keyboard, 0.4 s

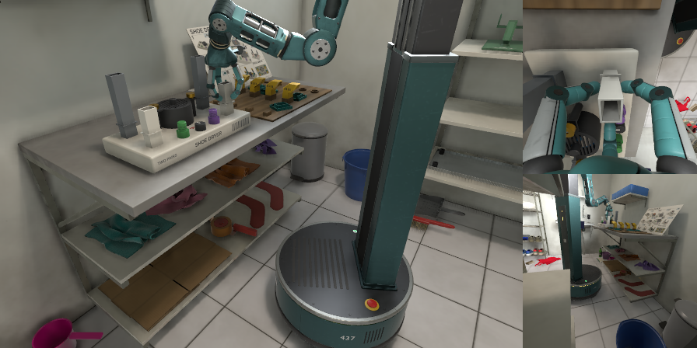R -122 287 995, 2 100 3, 40 2 -92, 32, tips 0 -25 151, 23 13 151, -20 11 150. Base. Camera 1199, -1 50 86, 100 2 0

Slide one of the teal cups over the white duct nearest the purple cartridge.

> z15 thumb 0 -3 0 index 3 1 1 middle -6 3 2
